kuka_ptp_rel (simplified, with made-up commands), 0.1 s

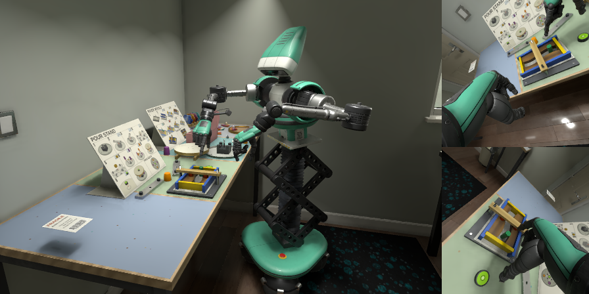R joints 96 15 -91 86 76 -52 17, 532 134 127, 4 -1 -100, 52 85 1, 72, tips 15 -12 123, 15 106 123, 6 44 74, -10 40 66, -22 39 60. L joints 113 102 -99 115 95 -60 -8, 449 419 170, -1 -2 -100, -94 34 0, 19, tips 15 -23 124, 15 -71 126, 6 -43 74, -10 -40 66, -21 -39 59. Torso joints 242. Base. Camera 856 1441 546, -28 -91 -29, -96 29 0

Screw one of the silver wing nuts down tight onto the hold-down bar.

R: PTP_REL {A1 -0.15, A2 -0.78, A3 -0.04, A4 -1.19, A5 0.28, A6 -0.02, A7 -0.53}
L: PTP_REL {A1 -0.15, A2 -0.43, A3 -0.34, A4 -0.94, A5 0.38, A6 0.32, A7 -0.61}
L: GRIP(19.3)
SET_base({forward -0.3, left -0.4, turn_left -0.01})
